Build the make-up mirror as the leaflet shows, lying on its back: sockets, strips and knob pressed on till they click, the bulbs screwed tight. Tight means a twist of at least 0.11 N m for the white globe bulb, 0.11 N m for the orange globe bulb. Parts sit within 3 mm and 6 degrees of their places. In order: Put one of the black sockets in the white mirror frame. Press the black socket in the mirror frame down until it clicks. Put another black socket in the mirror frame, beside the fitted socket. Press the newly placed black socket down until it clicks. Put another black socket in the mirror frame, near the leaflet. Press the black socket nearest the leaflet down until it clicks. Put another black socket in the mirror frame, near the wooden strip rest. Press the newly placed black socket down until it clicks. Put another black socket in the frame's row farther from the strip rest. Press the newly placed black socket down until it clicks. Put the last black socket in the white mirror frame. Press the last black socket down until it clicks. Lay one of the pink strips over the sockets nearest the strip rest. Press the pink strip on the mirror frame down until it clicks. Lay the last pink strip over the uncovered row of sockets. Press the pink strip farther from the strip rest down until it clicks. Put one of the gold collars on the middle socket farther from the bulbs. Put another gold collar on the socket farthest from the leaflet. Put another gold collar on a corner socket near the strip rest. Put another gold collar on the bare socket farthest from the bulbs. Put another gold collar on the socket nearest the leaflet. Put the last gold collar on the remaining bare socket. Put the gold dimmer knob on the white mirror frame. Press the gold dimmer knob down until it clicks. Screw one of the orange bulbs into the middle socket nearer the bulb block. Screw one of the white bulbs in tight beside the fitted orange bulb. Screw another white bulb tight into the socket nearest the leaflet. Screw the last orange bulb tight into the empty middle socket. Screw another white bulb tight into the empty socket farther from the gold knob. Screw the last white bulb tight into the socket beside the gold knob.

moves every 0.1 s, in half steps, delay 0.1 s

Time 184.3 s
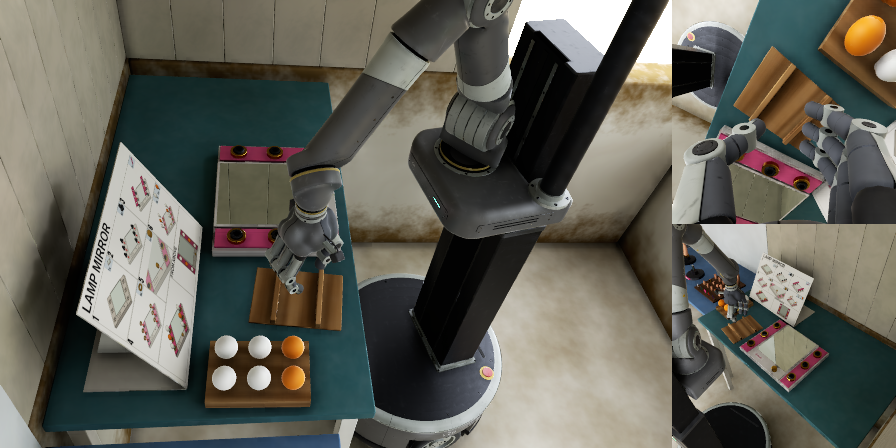C547 R510741437502600502422503438050t500463676i530535678m500535678r470535678e563595467

R495492408498416500500
R495494408498416500500
R495494408496416498500
R495492410496416498500
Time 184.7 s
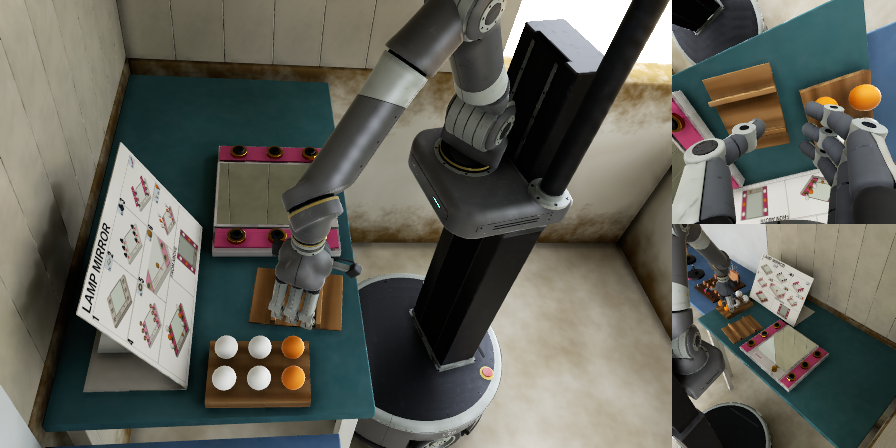C547 R508739417501600502476502403050t500463676i530535678m500535678r470535678e559599462

R495492410498416500500
R495494408498416500500
R495498412496420500500
R495502420496426500500e481532471
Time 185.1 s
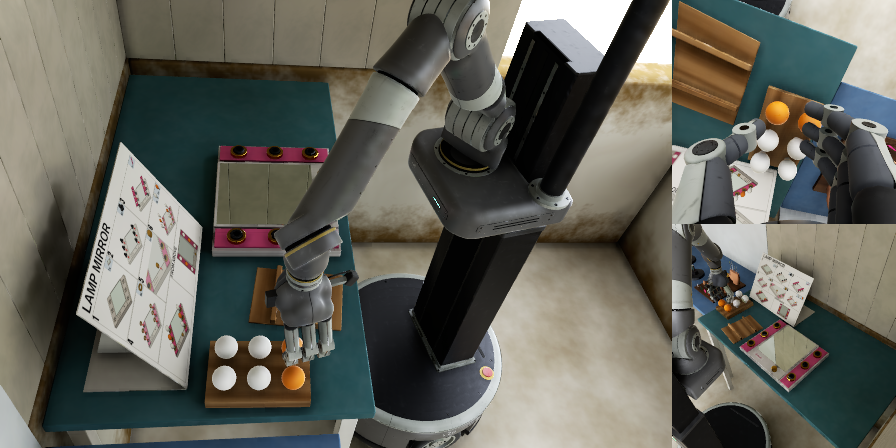C547 R507737396501600501541501409050t500463676i530535678m500535678r470535678e553605457

R496510442498444502500e485528473
R499522470498472502500
R500524492
R500512502
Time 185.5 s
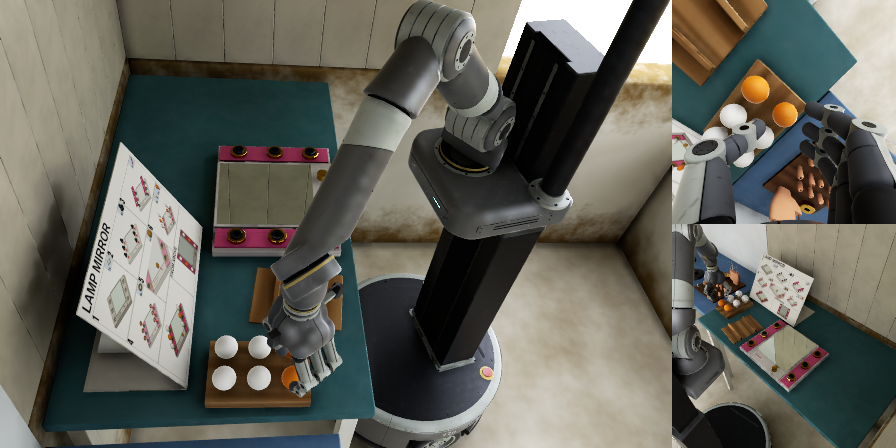C547 R507741385500600500569500428050t500463676i530535678m500535678r470535678e549611451

hold
R500498500500500500500
hold
hold
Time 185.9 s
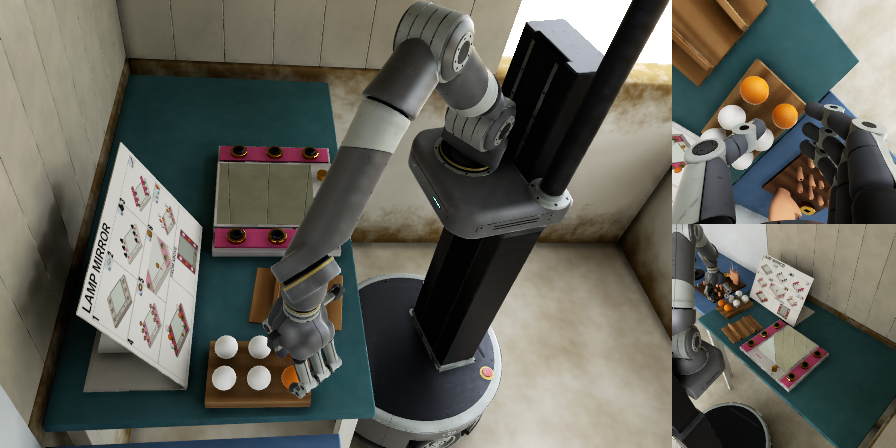C547 R507742385500600500569500428050t500463676i530535678m500535678r470535678e548612451

hold
R500510500
R500522500
R500536500
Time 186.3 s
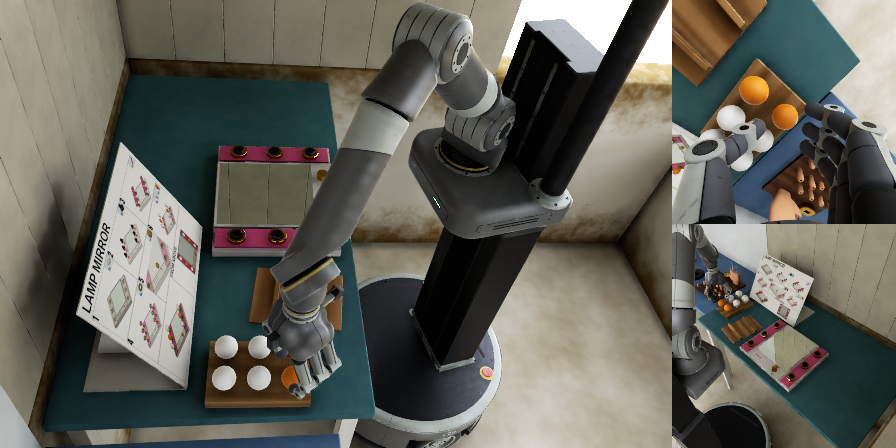C547 R507743385500600500569500428050t500463676i530535678m500535678r470535678e548612451

R500546500t500502500i500498500m500498500r500498500
R500538500t500504499m500499500r500499500
R500524500t500504500i500497500m500497500r500497500
R500510500t500505500i500495500m500495500r500495500
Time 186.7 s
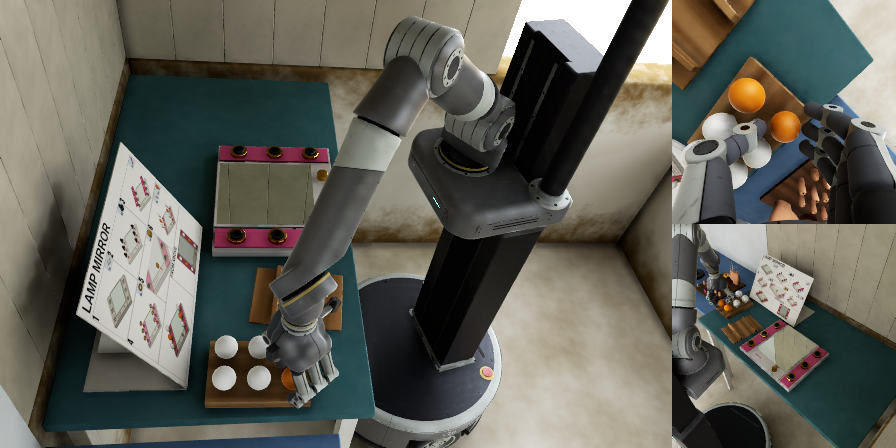C547 R507752385500600500569500427047t500465676i530534678m500534678r470534678e546616448

R500504502t500505500i500495500
Ri500495500m500495500r500496500
Rt500503499i500500499m500499500r500501500
Rt500506498i500499499m500496499r500499499
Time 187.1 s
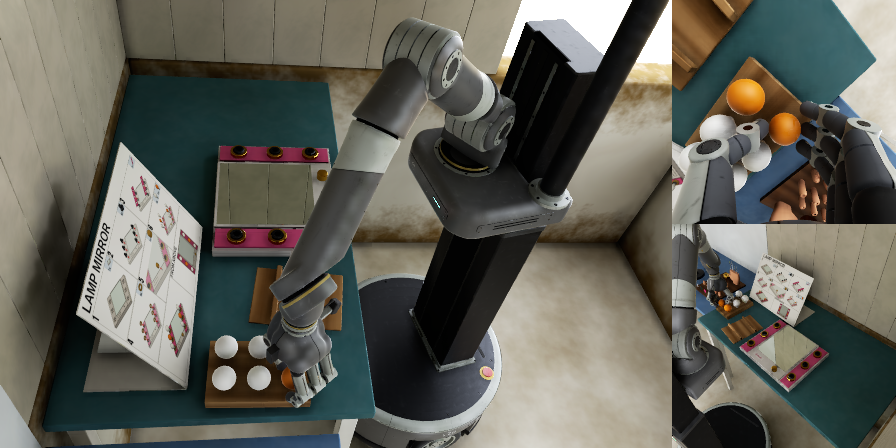C547 R507752385500600500569500427041t500468676i530529678m500532678r470529678e545617447

Rt500511497i500497499m500494498r500497499
R500498500m500493498
R500486500t500510497i500496499m500491498r500496499
R500466500t500509498i500497500m500488498r500497500
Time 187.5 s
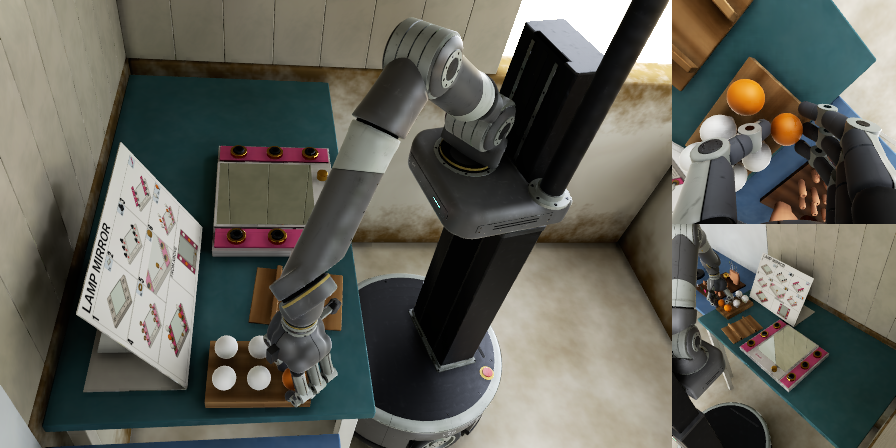C547 R507752385500600500569500427040t500471675i530526677m500534678r470527677e545617447

R498438510500498500500i500497500r500497500
R497418524500494500500
R492420550500490500500i500498500m500486497r500498500
R489436574500484500500
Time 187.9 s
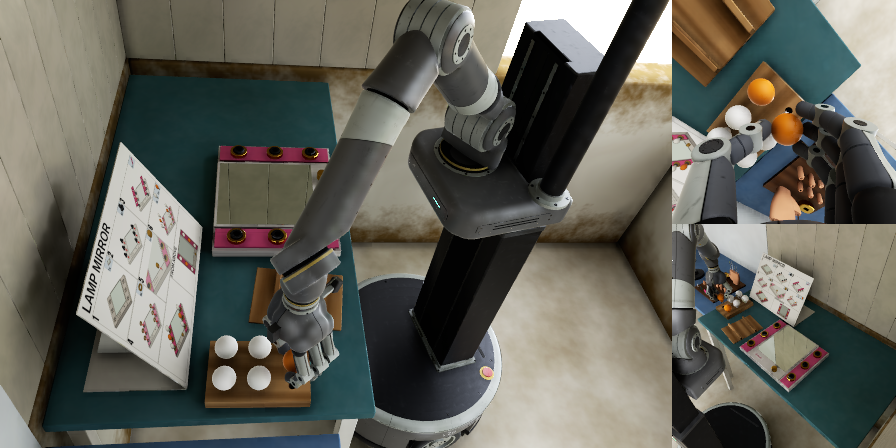C547 R506738389500600500571500430040t500472675i530523677m500535679r470524677e549610453

R485462593500480498500t500507498m500489498
R486484603502478498500t500506499i500501500m500490498r500501500
R484498607502476500500t500504499i500502500m500491498
R484504607502476500500t500503499r500502500
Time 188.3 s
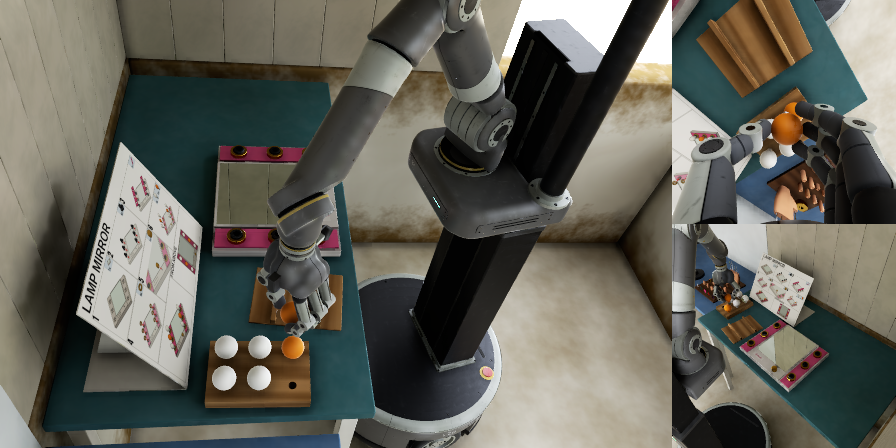C547 R503730410500600500581500442040t500471676i530523677m500534679r470523677e552600468

R484504607502476498500i500502501r500502501e510480548
R484504607500476500500m500490498
R484504605500476500500t500507499i500499500m500489498r500500501
R484504607502478500500t500508498r500498499
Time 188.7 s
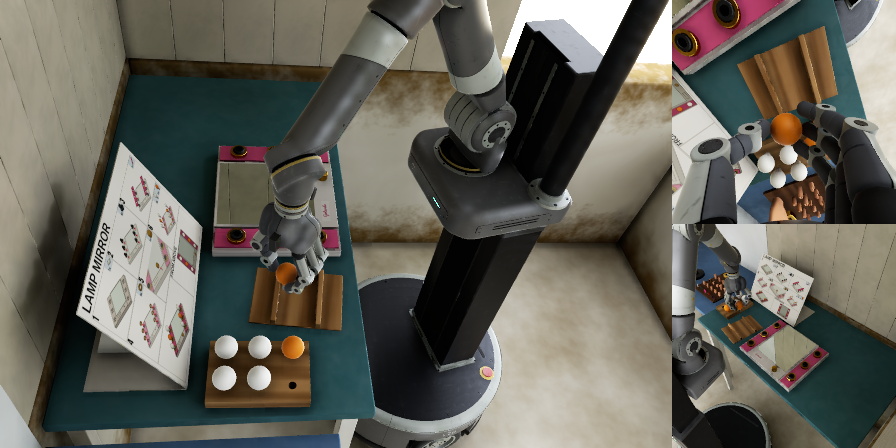C547 R499731434500600499591500459040t500470676i530525678m500533679r470526678e554595480

R484506609502478500500r500498499
R484506607502476500500t500507498m500491498
R484504607502476500500t500505499i500501500r500501500
R484506605500478500500t500504499m500492498
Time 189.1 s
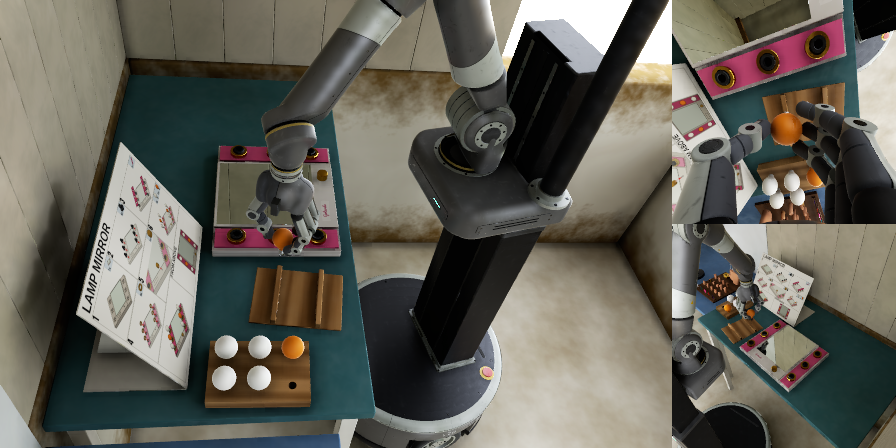C547 R495733458500600500597500476040t500471676i530524677m500534679r470524677e555592491

R485518595500480500500
R489530578502482500500t500504499i500501500r500502500
R494534544502490500500m500491498
R499530514502496500500t500505499m500490498r500500501
